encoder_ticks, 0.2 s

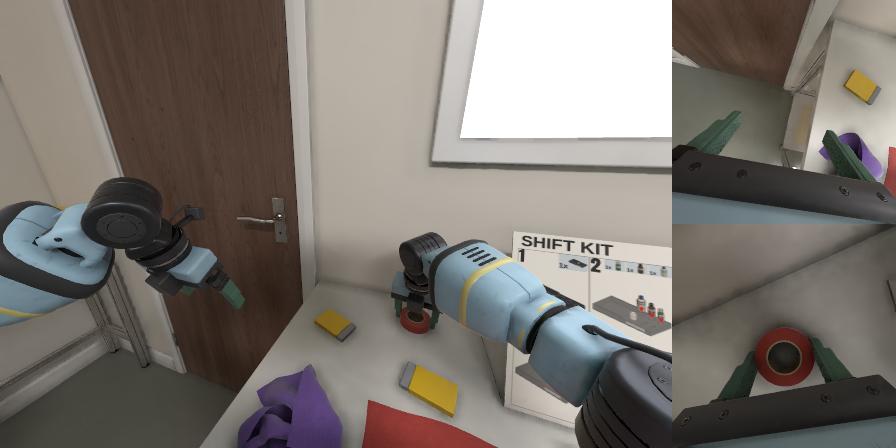R joints 125 -8 -92 31 81 -80 50, 716 -10 16, 26 -4 -97, -16 -99 0, 70. L joints 106 71 -45 122 81 -100 45, 493 370 150, 42 1 -91, 1 -100 0, 110. Torso joints 300. Base. Head 19 20. Camera 234 30 422, 89 31 -34, 33 -95 0
3465,1955,1005,2405,2964,1142,2618,70,3249,2856,1541,3431,2964,909,2558,110,300,0,0,2048,2265,2276

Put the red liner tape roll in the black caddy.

3498,1969,971,2434,3011,1134,2630,60,3250,2856,1542,3432,2965,908,2559,110,300,0,0,2048,2265,2276
